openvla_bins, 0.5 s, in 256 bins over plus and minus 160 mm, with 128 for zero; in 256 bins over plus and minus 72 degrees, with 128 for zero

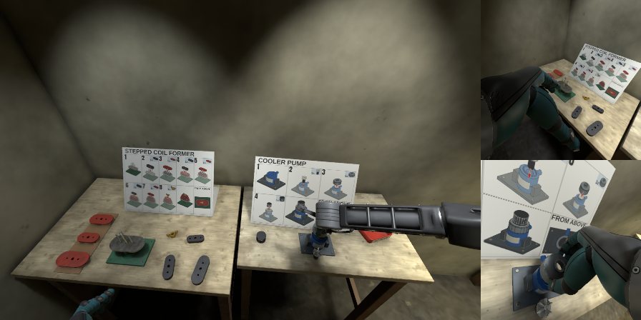R 310 260 788, -1 79 62, 66 -46 59, 45, tips 16 15 124, 24 76 125, 6 74 125, -10 44 55. L -214 292 391, 29 27 92, 86 35 -38, 96, tips 15 12 123, 21 -106 124, 4 -106 125, -13 -107 122. Base. Camera 800, 0 -79 -62

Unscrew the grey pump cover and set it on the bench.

96 123 129 128 202 186 80 127 128 128 128 128 128 128 128 128 128 128 128 128 128 128 128 128 128 255 128 128 128 128 128 128 128 128 128 128 128 128 128 128 128
